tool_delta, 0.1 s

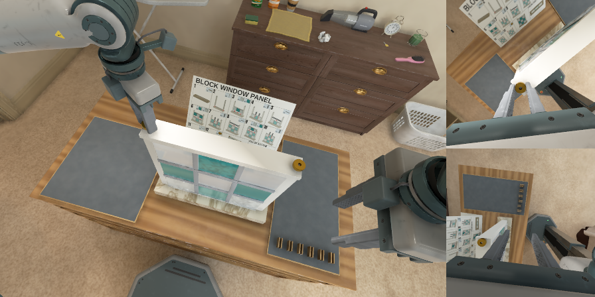R 256 385 71, 0 100 0, -28 0 -96, 60. L -143 445 307, 0 100 0, 68 0 -73, 29. Base. Camera 878, 9 87 48, 100 -10 0

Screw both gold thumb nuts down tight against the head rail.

R500500500500500500500 L500500500500500502494 B500500500
